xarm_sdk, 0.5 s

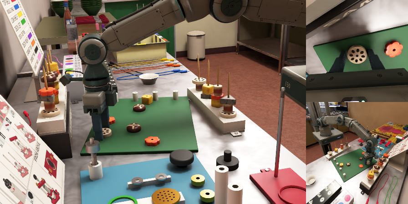R 762 95 22, -1 0 -100, -26 -97 0, 53. Base. Camera 690 975 422, -7 -93 -35, -99 10 -5
arm.set_servo_cartesian([762.2, 94.9, 21.8, -179.9, 0.4, -14.9])
arm.set_gripper_position(406)
base.move(0.0, 0.0, 0.0)

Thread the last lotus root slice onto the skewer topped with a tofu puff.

arm.set_servo_cartesian([761.5, 94.4, 22.7, -179.9, 0.4, -15.0])
arm.set_gripper_position(360)
